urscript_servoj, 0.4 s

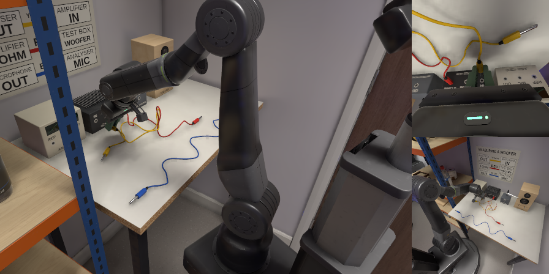R joints -21 22 95 -2 35 4, 570 121 54, 45 15 -88, -32 95 0, 13. Torso joints 307. Camera -209 439 573, 59 -57 -56, -66 -75 7
servoj([-0.3653, 0.3784, 1.6551, -0.0311, 0.6142, 0.0656])
rq_move(226)
set_torso([0.307])

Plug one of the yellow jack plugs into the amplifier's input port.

servoj([-0.3657, 0.3933, 1.6330, -0.0315, 0.6213, 0.0666])
rq_move(254)
